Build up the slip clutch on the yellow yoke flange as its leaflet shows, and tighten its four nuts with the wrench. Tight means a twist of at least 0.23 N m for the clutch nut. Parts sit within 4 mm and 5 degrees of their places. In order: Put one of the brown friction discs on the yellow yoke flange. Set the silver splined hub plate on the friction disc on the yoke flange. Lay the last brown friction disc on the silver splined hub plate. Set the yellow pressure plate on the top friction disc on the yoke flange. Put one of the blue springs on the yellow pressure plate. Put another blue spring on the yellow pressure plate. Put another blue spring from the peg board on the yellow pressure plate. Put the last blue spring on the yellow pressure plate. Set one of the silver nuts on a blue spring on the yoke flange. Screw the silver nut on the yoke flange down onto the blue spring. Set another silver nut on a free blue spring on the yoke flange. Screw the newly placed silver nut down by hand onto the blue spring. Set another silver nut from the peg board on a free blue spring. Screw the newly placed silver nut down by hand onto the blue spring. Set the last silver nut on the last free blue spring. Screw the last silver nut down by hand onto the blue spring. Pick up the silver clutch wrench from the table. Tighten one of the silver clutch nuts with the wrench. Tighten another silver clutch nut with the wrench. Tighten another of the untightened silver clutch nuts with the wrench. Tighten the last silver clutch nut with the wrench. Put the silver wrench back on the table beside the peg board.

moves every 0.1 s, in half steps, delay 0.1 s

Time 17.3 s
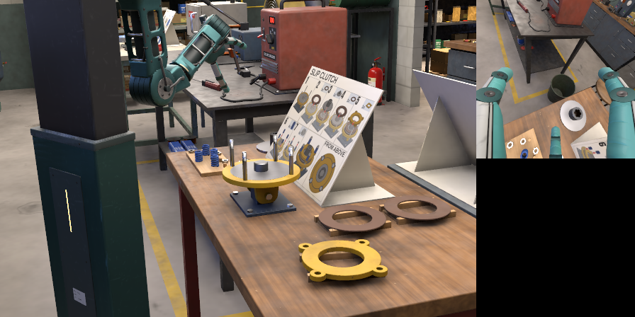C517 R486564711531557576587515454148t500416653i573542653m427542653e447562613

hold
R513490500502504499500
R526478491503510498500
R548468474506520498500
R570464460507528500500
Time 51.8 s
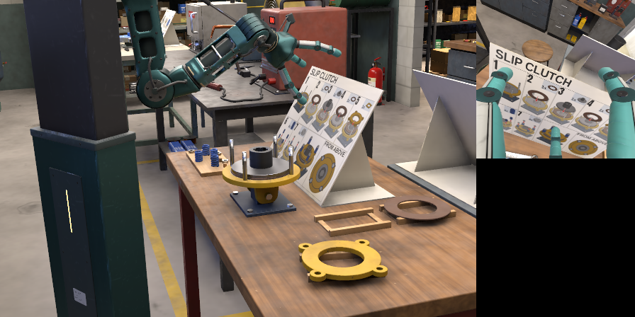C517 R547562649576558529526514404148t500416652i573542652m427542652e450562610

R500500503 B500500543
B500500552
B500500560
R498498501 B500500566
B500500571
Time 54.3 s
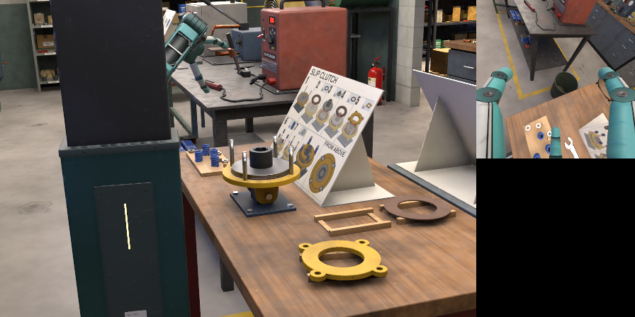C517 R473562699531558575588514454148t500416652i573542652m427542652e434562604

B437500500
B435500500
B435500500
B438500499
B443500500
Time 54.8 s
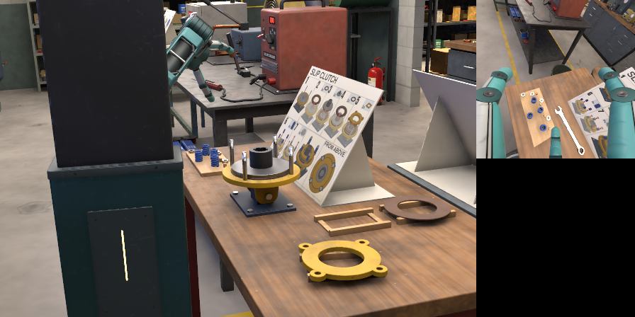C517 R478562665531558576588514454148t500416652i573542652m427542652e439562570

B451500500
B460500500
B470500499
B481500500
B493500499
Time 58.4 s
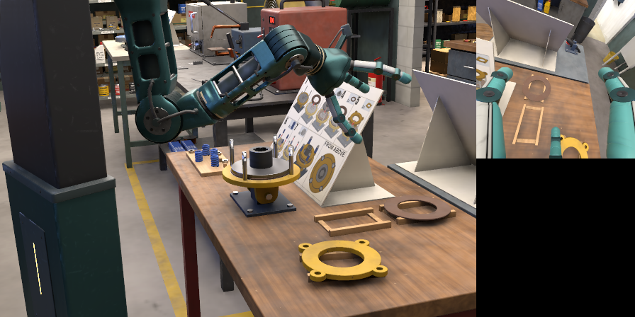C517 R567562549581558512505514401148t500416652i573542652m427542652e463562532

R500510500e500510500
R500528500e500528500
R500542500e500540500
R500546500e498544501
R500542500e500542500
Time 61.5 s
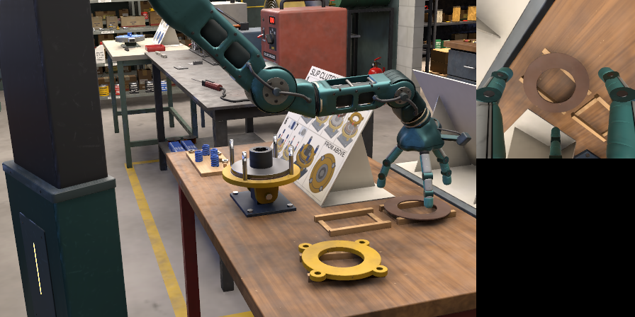C517 R597616566501600501411501454148t500416652i573542652m427542652e515552544

hold
hold
hold
hold
hold
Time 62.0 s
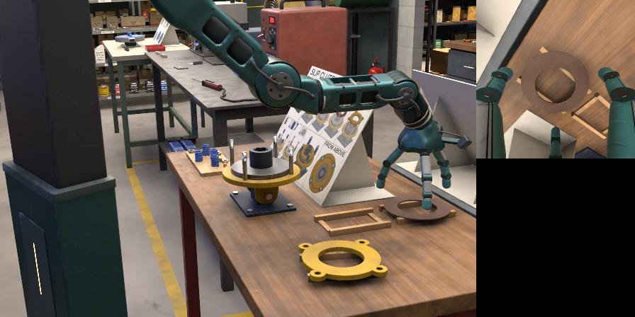C517 R596616566499600500411499455148t500416652i573542652m427542652e517550545

R501518502
R500536503499500498500
R498540501
R500536500
R500526500
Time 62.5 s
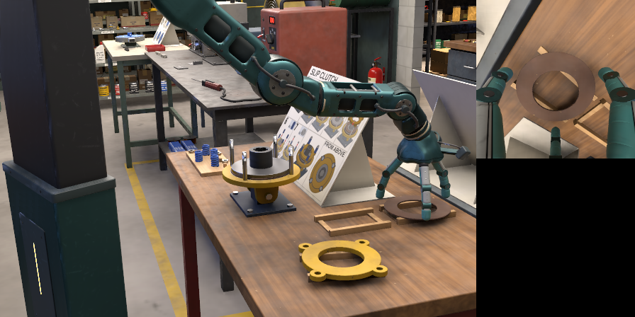C517 R596623567500600500411500455148t500416652i573542652m427542652e518549545

R500516500
hold
hold
R500500500
hold
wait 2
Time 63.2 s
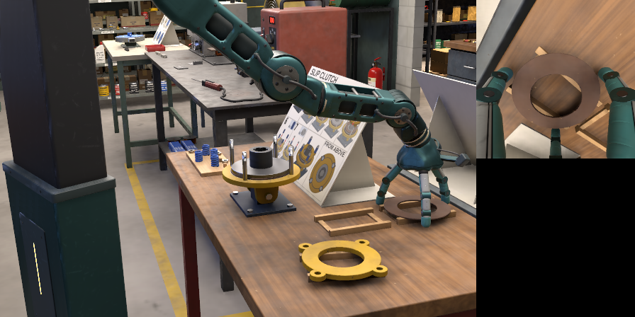C517 R596626567500600500411500455148t500416652i573542652m427542652e520547546

hold
Rt500506500i495497500m506497500
Rt500511500i491495500m510494500
Rt500503501i496498502m505497502
Rt500506502i491495503m509495503
Rt500511503i484491504m516491504
Rt500513503i483490504m517490504
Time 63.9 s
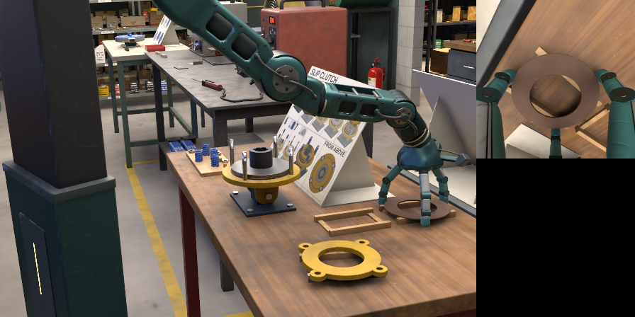C517 R596626567500600500411500455139t500422653i567539654m433539653e519547546

Rt500512502i484491503
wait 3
R500496500
R500488500
R500470500
R503450500
R512428503500500493500
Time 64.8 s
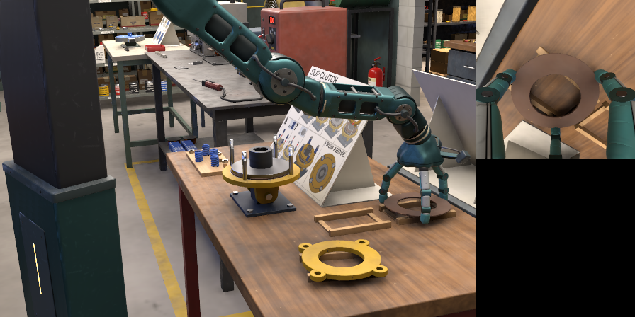C517 R596623567500600500411500455137t500423653i566538654m434538654e518549545

R525414506502500486500
R537410510506500478500
R544412509508502471500
R544410509508500467500
R540406510508500467500
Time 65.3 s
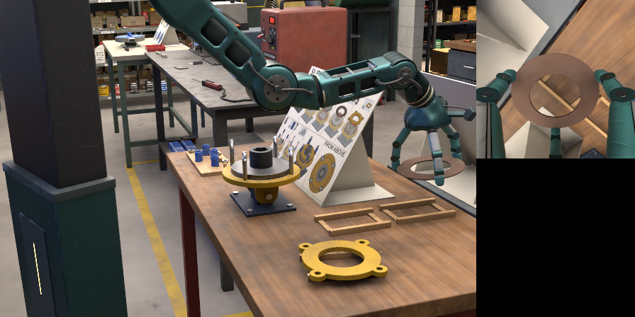C517 R604601568516599504412516456137t500423653i566538654m434538654e515552545

R531402512508500467500
R521402512508500467500
R511402512508498467500
R503400510509498468500i485491503m515490503
R492400509511498467500
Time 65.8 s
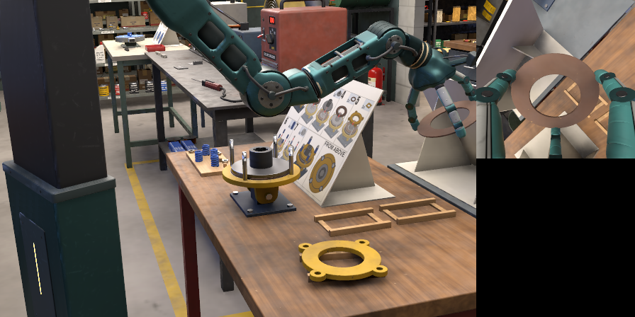C517 R613574571546588510422546458137t500423653i566538654m434538654e512554545

R482402509511496467500i485491503m515490503
R470406510509496468500i485491503m515490503
R457408512507494470500i485491503m515490503
R442416516507492472500i485491503m515490503
R429424518506490475500i485491503m515490503
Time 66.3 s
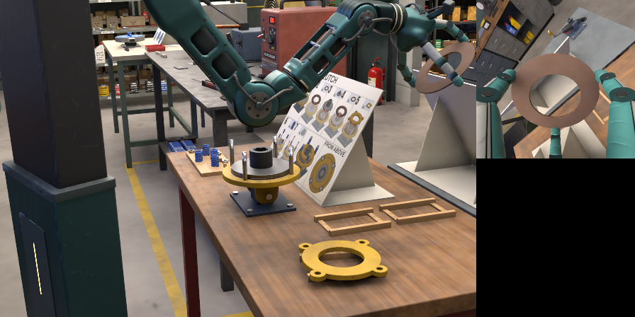C517 R607548574570569519441570460137t500423653i566538654m434538654e505559544

R417438522504488479500i485490503m515490503
R406454528504486485500i485490503m515490503
R399478535500482493500i485490503m515490503
R398500541496478501500i485490503m515489503
R403522545490478507500i485490503m514489503
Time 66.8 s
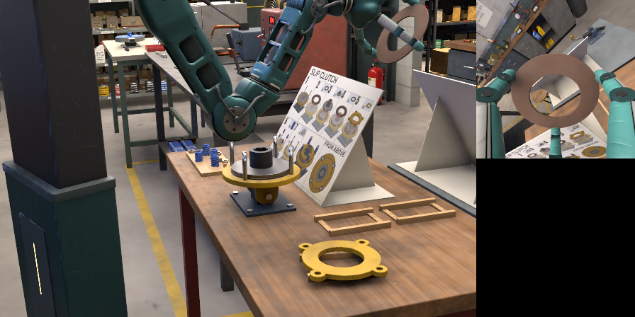C517 R584532582577556530459580457137t500423653i566538654m434538654e493566544

R408538544488478514500i485490503m514489503
R415550541486476518500i485490503m514489503
R420558537484476519500i485490503m514489503
R425564533481478522500i485490503m514489503
R426566528481480524500i485490503m514489503
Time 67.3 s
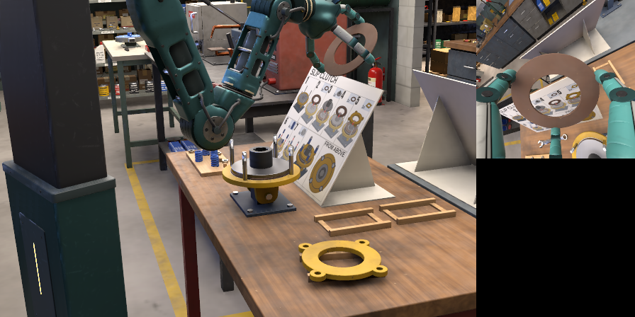C517 R559543593563567538462570440137t500423653i566538654m434538654e482570544

R430566523481480524500i485490503m514489503
R432568516478480524500i485490503m514489503
R433568510476480525500i485490503m514489503
R434566505476480525500i485490503m514489503
R434564499475480524500i485490503m514489503
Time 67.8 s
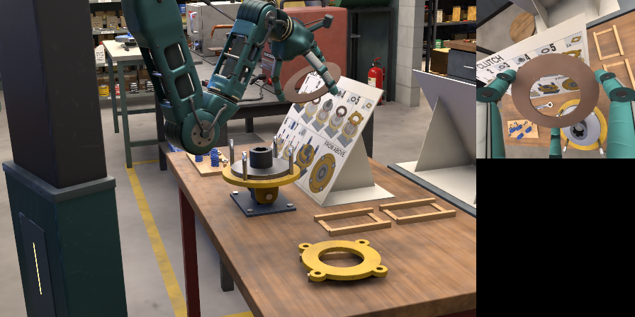C517 R539562599539586533462548421137t500423653i566538654m434538654e475572544

R435562493474482525500i485490503m514489503
R436560488474484525500i485490503m514489503
R438558481474484525500i485490503m514489503
R442554476474484525500i485490503m514489503
R447548472474486522500i485490503m514489503
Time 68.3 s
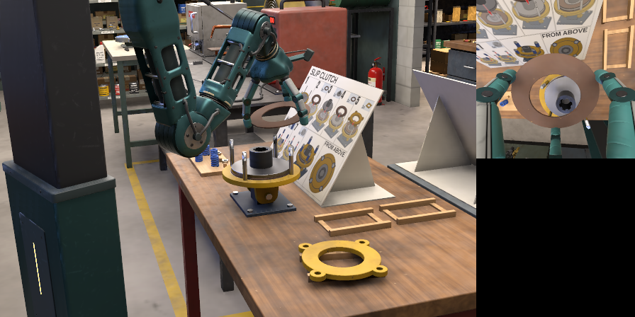C517 R521579596514598515468519407137t500423653i566538654m434538654e471573543

R460536477480490517500i485490503m514489503
R475522484488494511500i486490503m514489503
R488512491495498506500i486490503m513489503
Ri486490503m513489503
R500500500498500501500i485490503m513489503
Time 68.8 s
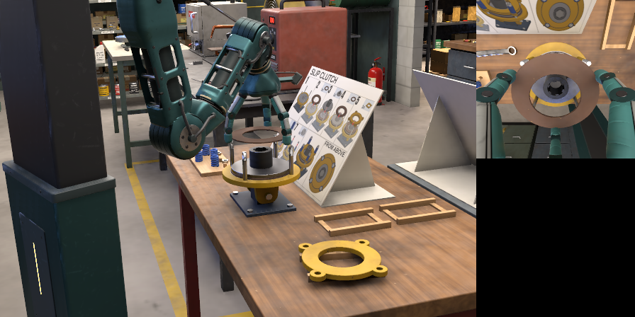C517 R511588590500600500475500403137t500423653i566538654m434538654e468573541

Ri486490503m513488503
Ri486490503m513488503
Ri486490503m513488503
Ri486490503m513488503
Ri486490503m513488503
Ri486490503m513488503
R500504500i486490503m513488503
R500510500502500499500i486490503m513488503
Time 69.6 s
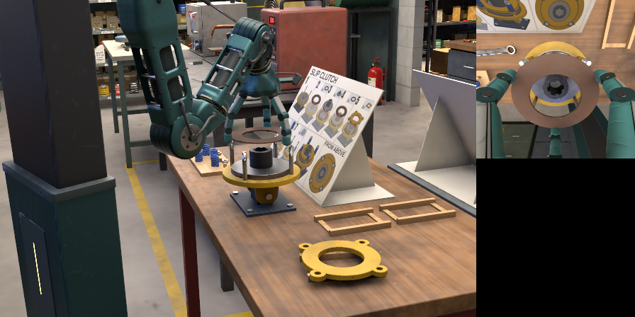C517 R511588590500600500475500403137t500423653i566538654m434538654e469573542

R499518498i486490503m513488503
R499524498i486490503m513488503
R499530498t499512503i486490503m513488503
R500538500i486490503m513488503
R500544500i486490503m513488503
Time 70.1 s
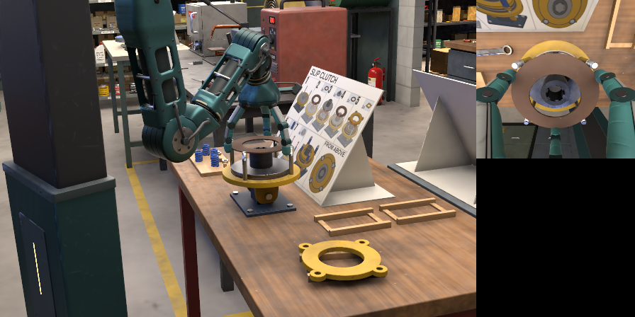C517 R511594590500600500475500403137t500423654i566538654m434538654e465574539

R498548501t499513502i486490503m513488503
R500542500t499513502i486490503m512488503
R499532498t499513502i486490503m512488503
R500520500t499512502i486489503m513488503
R500512500t499512502i486489503m513488503
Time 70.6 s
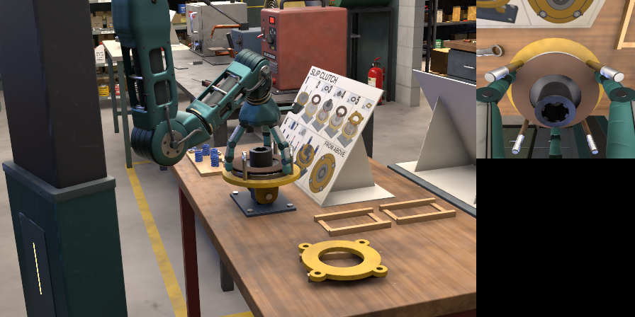C517 R511605590500600500475500403137t500423654i566538654m434538654e460574535

Ri486490503m513488503
Rt499513502i486490503m512488503
Ri486490503m512488503
Ri486490503m512488503
Rt499509502i489492503m509491503
Rt500503501i496497501m503497501
Rt500499500i501500500m499500500
Rt500499500i501501500
Rt500498500i502501500m499501500
Rt500498500m498501500
Rt500497500
Rt500496500i501501500m498501500
Ri502501500m498501500
Ri503502500m498501500
Ri502501499
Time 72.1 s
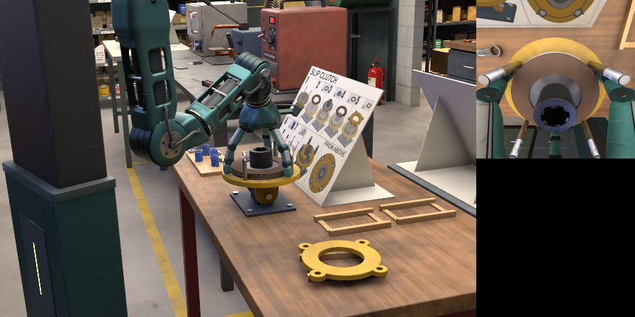C517 R511606590500600500475500403148t500416653i572542653m428542653e460575534

hold
Rm499500499
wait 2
R500496500t500500499
R500488500i501500500
R500470500
R500452500
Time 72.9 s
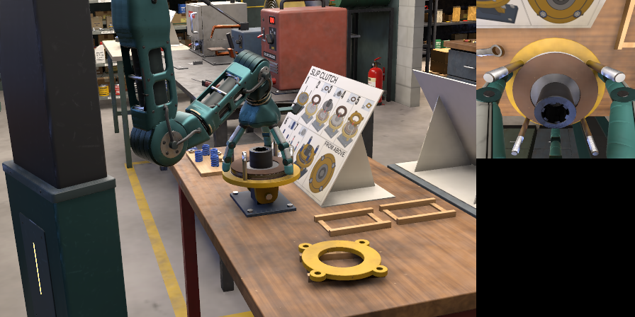C517 R511604590500600500475500403148t500416652i573542652m427542652e460575534

R503428500502500496500
R509412498504500489500
R531424492512506476500
R557444483520514463500
R577458473522514459500
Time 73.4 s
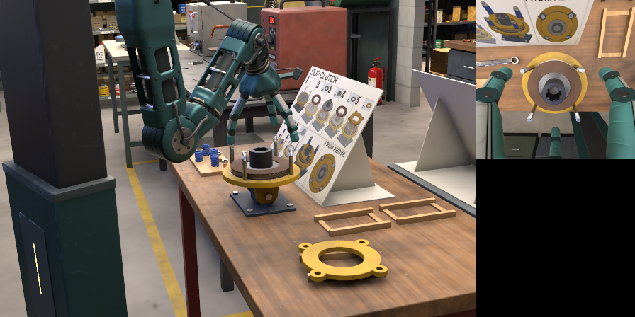C517 R516585589514599507473511404148t500416652i573542652m427542652e465574538

R588464467519508458500
R591468462510500460500
R588474457503494460500
R580480450494486462500
R565484444484478465500
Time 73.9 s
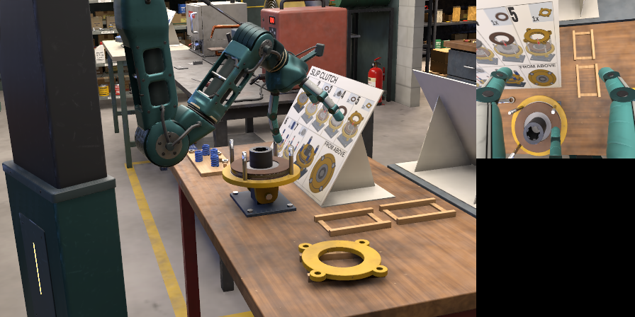C517 R540576579549586517480531407148t500416652i573542652m427542652e462574534

R550488440475470466500
R536496438468466471500
R526504441464464475500
R517508442461464474500
R509514446459464475500
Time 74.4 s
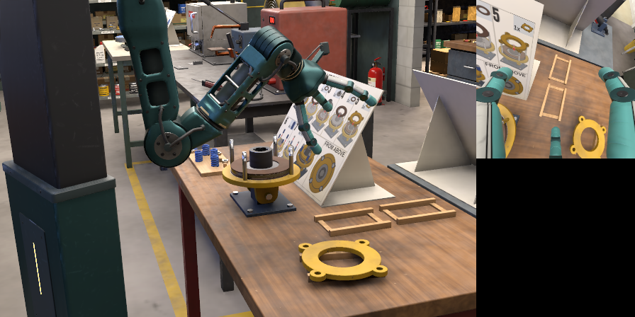C517 R551574563566573514515505401148t500416652i573542652m427542652e465574533

R505518449460464477500
R501526454459464478500
R497532460459466478500
R498542467462470479500
R498548474466474481500
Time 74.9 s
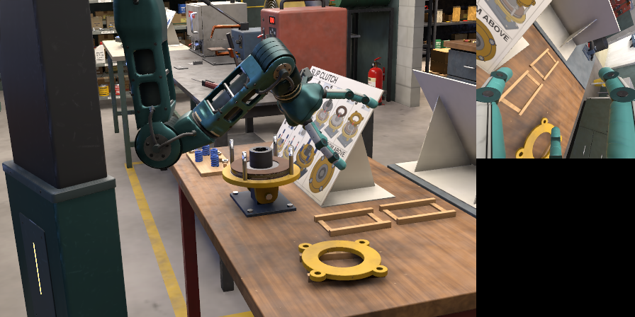C517 R552581550577563513543464417148t500416652i573542652m427542652e462574532

R498544487475482484500
R498534494484488489500
R499518498
hold
hold
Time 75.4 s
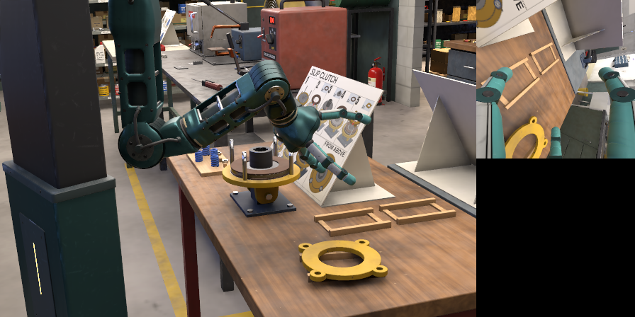C517 R552589547581557513548447430148t500416652i573542652m427542652e454574533

hold
R500498500
R500488500e500488500
R500472500e500472500
R500460500e500460500
R500454500e500458500
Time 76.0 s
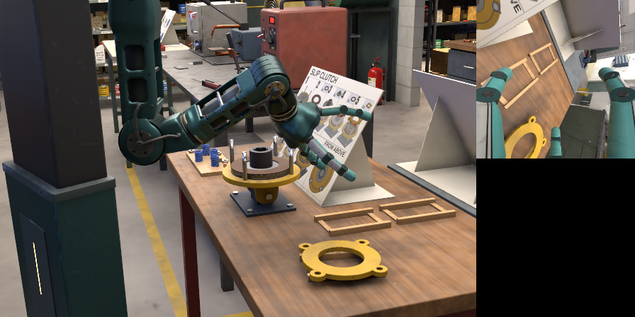C517 R552586547581557513548447430148t500416652i573542652m427542652e454572533

R500456500e500458500
R500468500e497462500
R500484500e496478501
hold
hold
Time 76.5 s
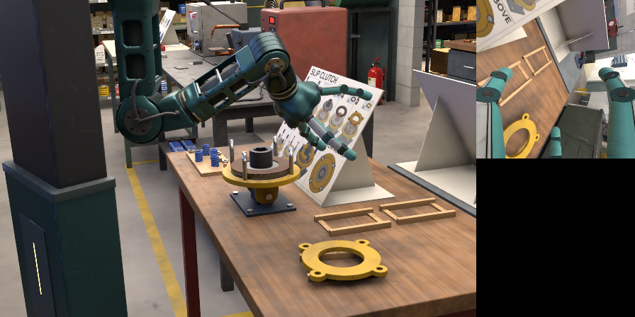C517 R552577547581557513548447430148t500416652i573542652m427542652e454562533

hold
hold
R500502497505504506500
R500504490511510512500
R497514472520522520500
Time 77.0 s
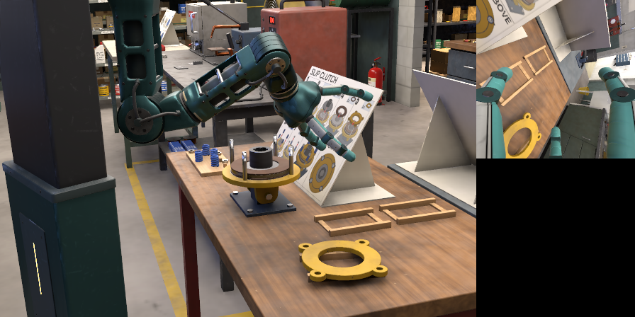C517 R552577547580559513548451428148t500416652i573542652m427542652e454562533

R493526453526532525500
R491536437528540521500
R486544428528546514500
R487550425524548512500
R487552425522548513500
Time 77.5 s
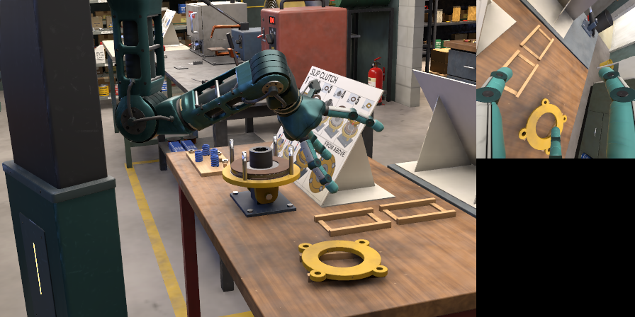C517 R549587531571570503525479406148t500416652i573542652m427542652e454562534

R489554428522546519500
R490552433520544527500
R493548440519540536500
R495546446518536541500
R497544455517532547500
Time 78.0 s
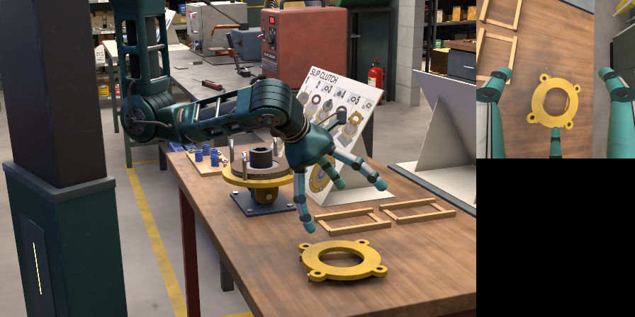C517 R546601513550586493487500401148t500416652i573542652m427542652e457562533

R500542463518530551500
R501542472515528551500
R500540477511526549500
R500532487507518537500
R501520494504512522500
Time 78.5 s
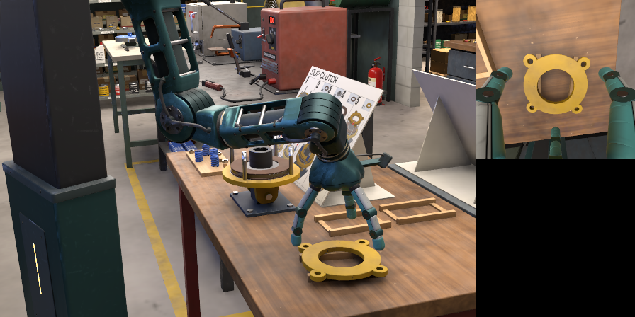C517 R544613504506600499461502408148t500416652i573542652m427542652e475560523

R499510498
R500502500500502503500
hold
R500500500
R500502500
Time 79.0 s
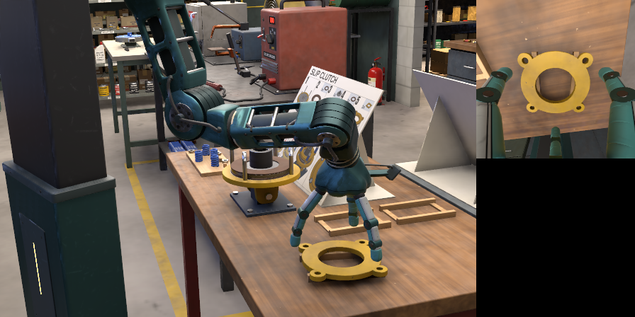C517 R544615504499600500457500410148t500416652i573542652m427542652e480558520

hold
hold
hold
R498518501499500498500
R498536501
R500540503499498498500
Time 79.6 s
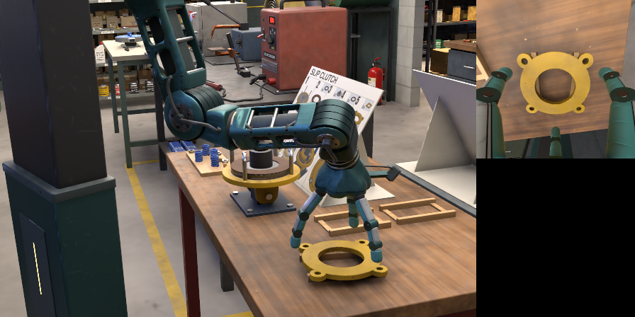C517 R544617504499600500457500410148t500416652i573542652m427542652e479558521

R501534502
R500526500
R500516500
R500508500
hold
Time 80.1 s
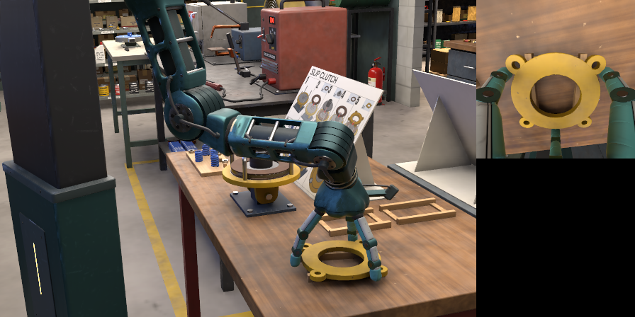C517 R544625504500600500458500409148t500416652i573542652m427542652e479558521

hold
Rt500504500i497498500m503498500
Rt500510500i492496500m508495500
Rt500513500i500500501m511494500
Rt500511500i502501500m510494500
Rt500503503i491495503m507496503
Rt500513505i471483504m522488505
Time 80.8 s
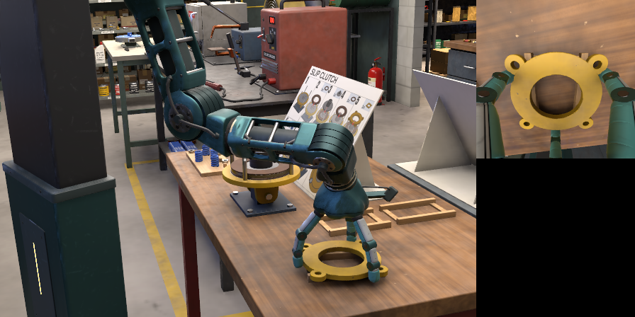C517 R543626505500600500458500409141t500424651i572542653m434538651e479559521

Rt500526504i457475502m537479503
Rt500531502i457475500m542476500
hold
R500500500499500498500m542477500
Rt500529502m542477500
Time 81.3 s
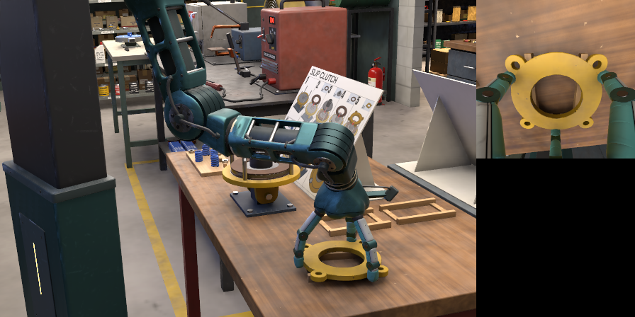C517 R544625505500600500458500409136t500425654i568539653m435538653e479558521

Rm542477500
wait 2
R500494500
R500486500
R499462506
R495436516499498498500
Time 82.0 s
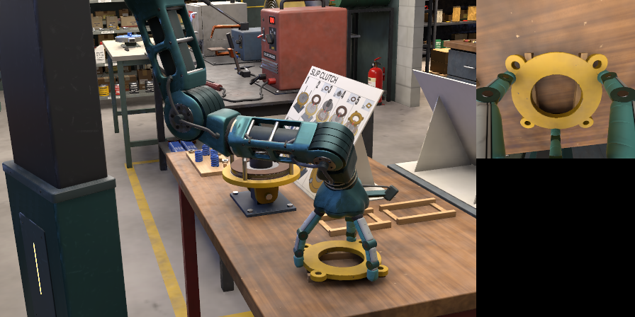C517 R544625504500600500458500409136t500424654i568539653m435538653e479559521

R484422542500496500500
R471414569500496500500m542477500
R465418586500494500500m542477500
R464424592500494500500m542477500
R463432595500496500500m542477500
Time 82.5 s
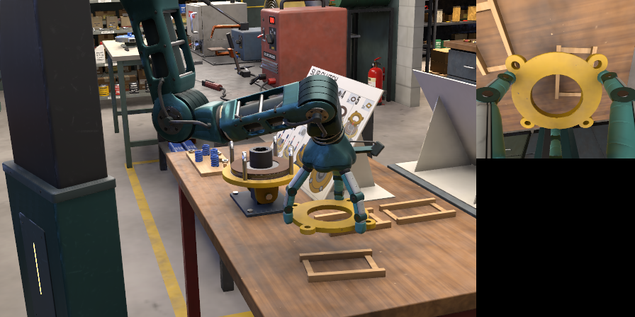C517 R539606518500600499461499408136t500424654i568539653m435538653e472561527

R462436596502496499500m542477500
R460440597503494500500m542477500
R460444600503494500500m542477500
R459448603500496500500m542477500
R459452603500496500500m543477499
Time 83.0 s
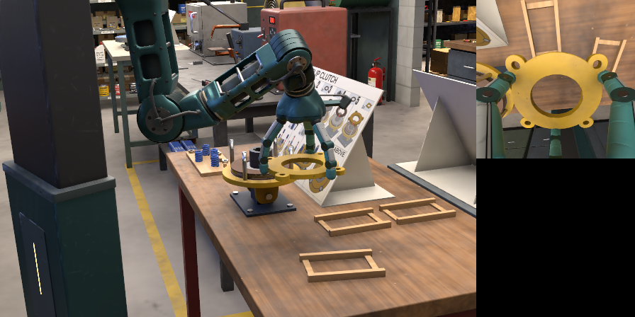C517 R528590544500600499465499406136t500424654i568539653m435538653e463562532

R460456604503494500500m543477499
R460462604503494500500m543478499
R460470607503494500500m543478500
R459482605503494500500m543478500
R460508597503494500500m543478499
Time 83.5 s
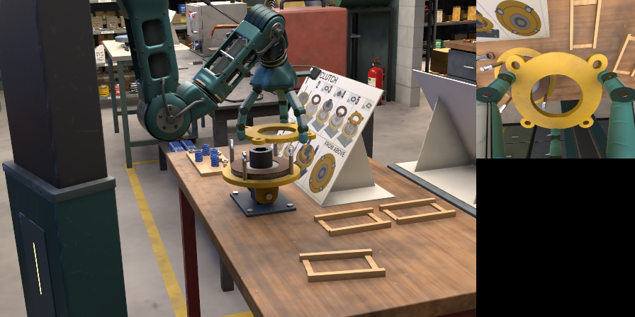C517 R518581573500600499470499405136t500424654i568539653m435538653e464562535

R468530584502494499500m543478499
R481538552502496499500m543478499
R493532520m543478499
R500516503m543478499
R502502499m543478499
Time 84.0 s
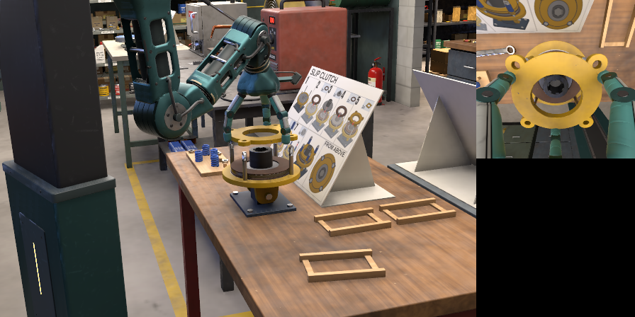C517 R510588591500600499474499404136t500424654i568539653m435538653e462562536

Rm543478499
R500496500m543478499
Rm543478499
Rm543478499
Rm543478499
